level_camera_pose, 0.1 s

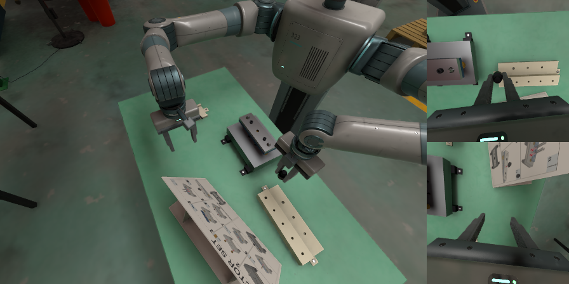R -112 557 352, 0 100 0, -90 0 -45, 72. L 230 608 253, -1 100 0, 54 0 -84, 27. Base. Camera 741, -1 84 54, 100 1 0
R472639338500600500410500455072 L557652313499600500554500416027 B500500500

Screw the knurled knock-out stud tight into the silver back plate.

L551640332500600501579501439000
